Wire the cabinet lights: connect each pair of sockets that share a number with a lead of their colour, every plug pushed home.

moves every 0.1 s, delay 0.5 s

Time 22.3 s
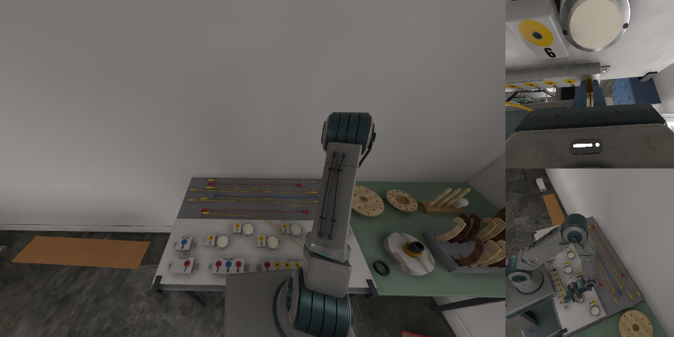C544 R575684304499574432600500498011e555555337

R500495502
R500491507
R500486512
R497479515501498502500
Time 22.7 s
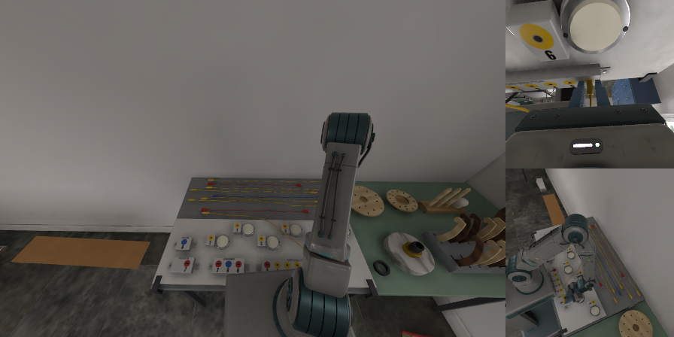C544 R575685304499574433600500498018e555555336

R493474516503496504500
R488471514507493506500
R483471512509491508500
R476474512510490510500
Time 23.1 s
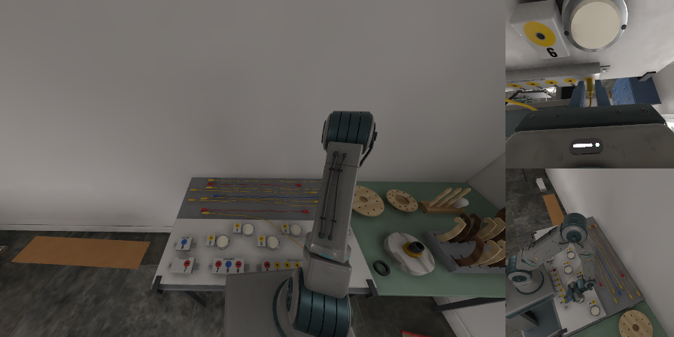C544 R574682306499574433600500498020e554551334

R469479513511489511500
R463485516511489511500
R459490517511489511500
R456493519511489511500
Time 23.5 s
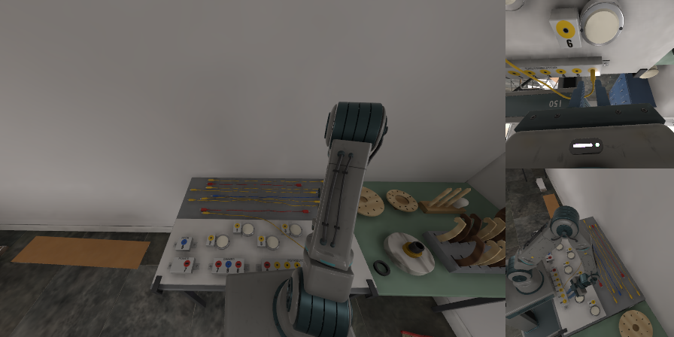C544 R571671312499579439600506506020e550540322

R455494520511489511500
R454495520512489512500
R454495520512489512500
R454496520512489512500
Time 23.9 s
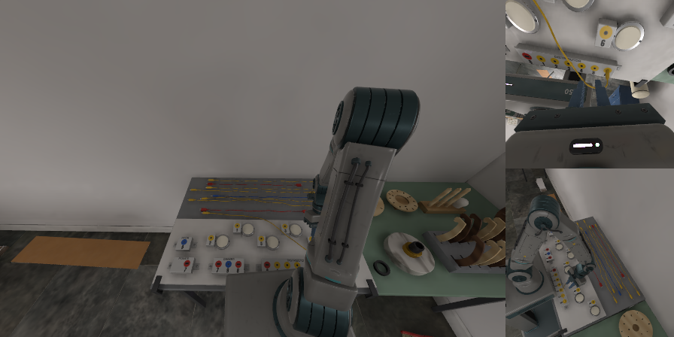C544 R557663319495587451595519523020e546531309

R452497521511489512500
R452498521511489512500
R452499521512489511500
R452499521512489511500
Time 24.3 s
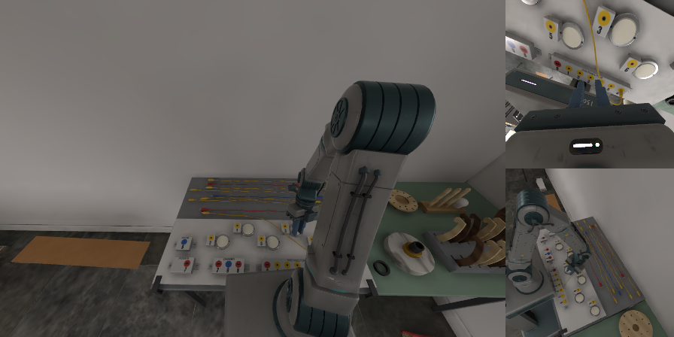C544 R538660327487593465586528542020e542528303

R452499522512489512500
R452501522512489512500
R453501521512489512500
R452502521511489512500
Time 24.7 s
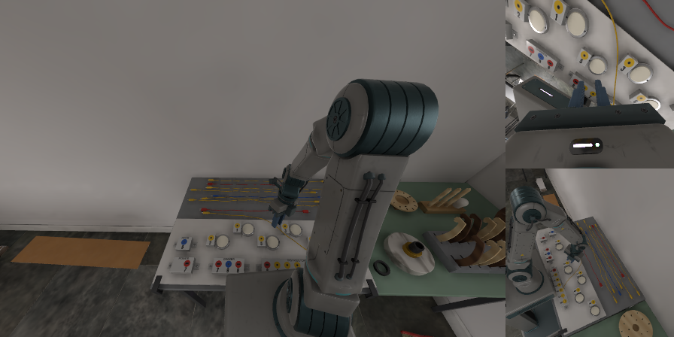C544 R519659335476594477573533561020e540528302

R452502521511489512500
R453504521512489512500
R453505521512489512500
R452509522512489512500
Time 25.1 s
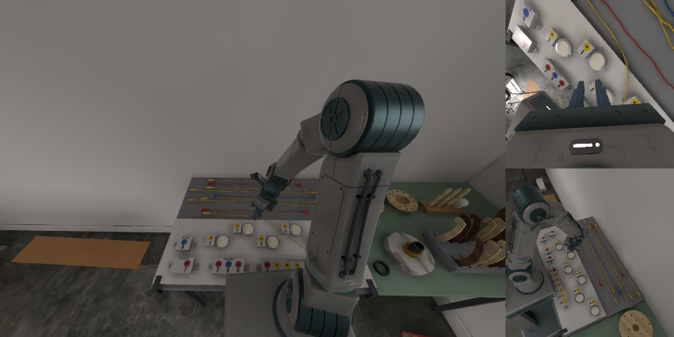C544 R498659344465593488556531577020e540530307

R452514523512489512500
R453517522512490512500
R455519521511490512500
R459522520510490511500
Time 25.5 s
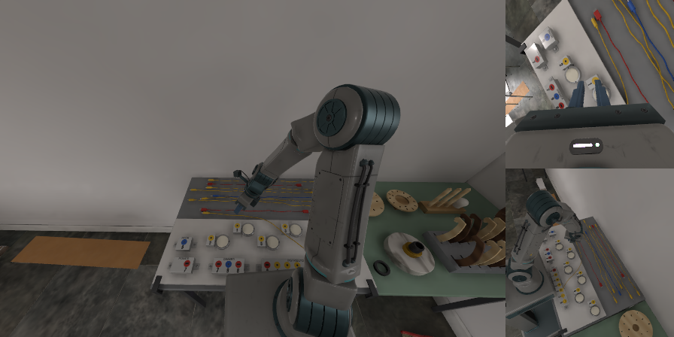C544 R479660352451587496538525589020e543537319

R464525518510491510500
R470527514508493508500
R477527511507495507500
R483522509505496505500
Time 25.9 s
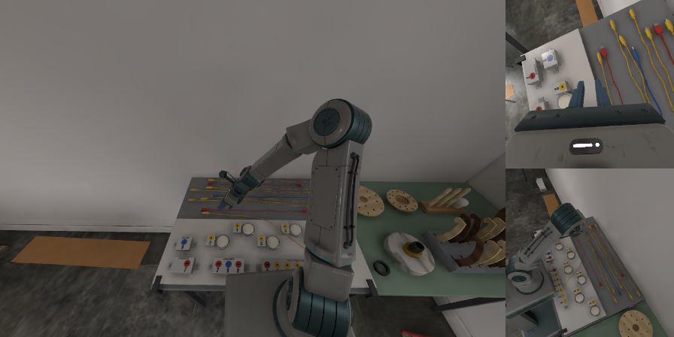C544 R459666360438578501520514597020e548555338

R490516506503498503500
R495508502
R498503501501500501500
hold
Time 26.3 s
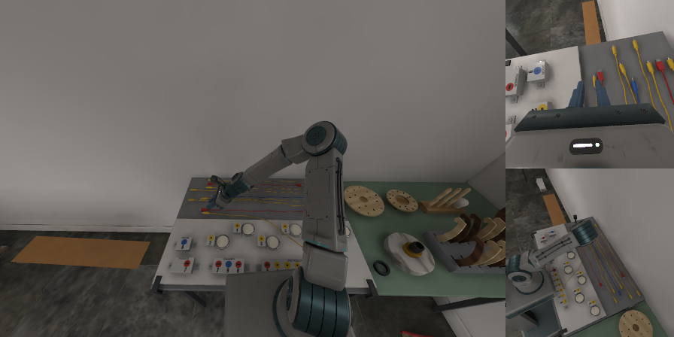C544 R445676366429570502506504600020e550577352

R501500500
R501501499500500500497
R501506499
R502512499500501500500
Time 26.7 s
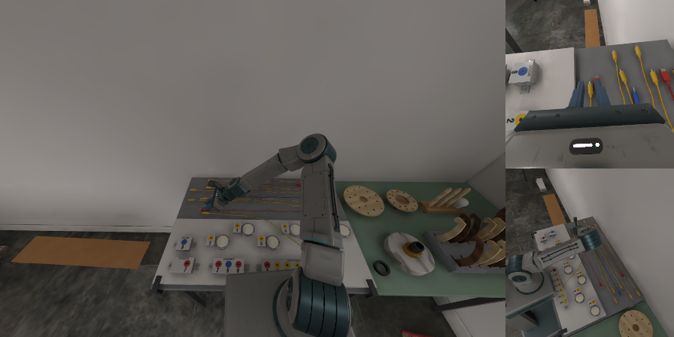C544 R441682368426567502503500600020e551584355

R503519499500502500500
R504522498500502500500
R503519499500502500500
R501513499
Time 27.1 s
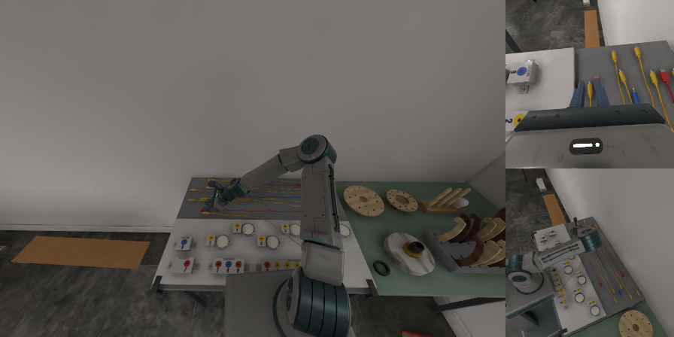C544 R441682368426567502503500600017e551585355

R500507498
R500504497
R500503497
R500504497
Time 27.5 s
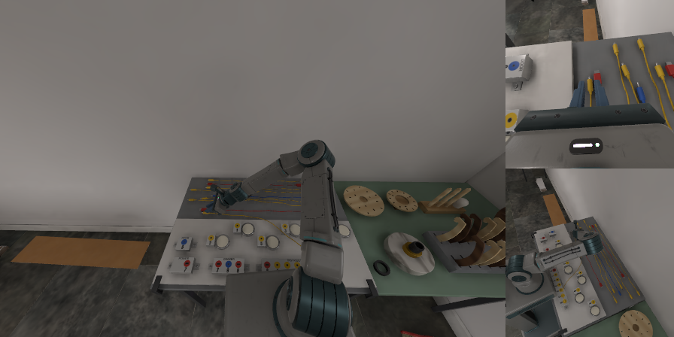C544 R442690367426567504505500600017e553594357

R500505498
R500505500
hold
R500501500
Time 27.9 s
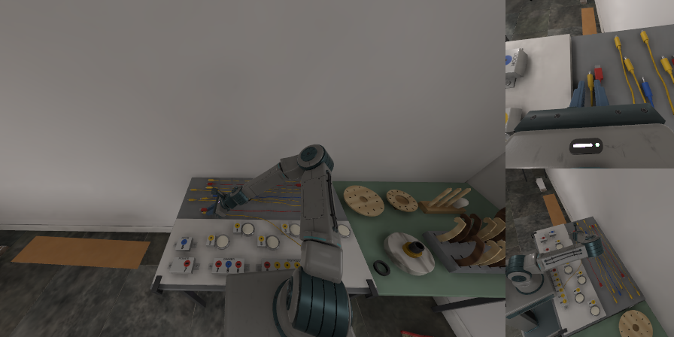C544 R442693367426567505506500600017e554596358

hold
hold
R500501500
R500502500
